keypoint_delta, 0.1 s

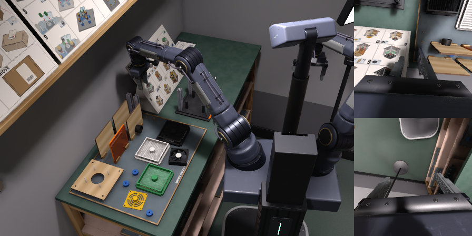R 510 1072 1321, 0 100 0, -99 0 15, 110. L -241 1146 1418, 1 100 0, -40 1 -92, 42. Base. Camera 1345, -5 70 71, 100 7 0

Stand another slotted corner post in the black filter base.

R500500500500500500500500500 L466506479495500495499501504 B500500500
